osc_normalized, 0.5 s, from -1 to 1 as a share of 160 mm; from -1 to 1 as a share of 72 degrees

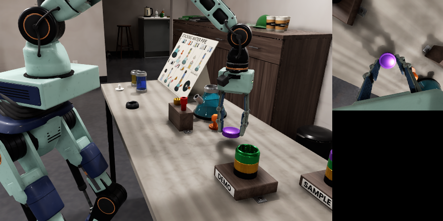R 585 165 831, 1 0 -100, -100 4 -1, 55. Base. Camera 702 -670 1192, -35 87 -35, 92 38 1

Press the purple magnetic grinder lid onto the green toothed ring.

[0.182, -0.519, 0.408, -0.003, 0.002, 0.000, 0.36, 0.000, 0.000, 0.000]
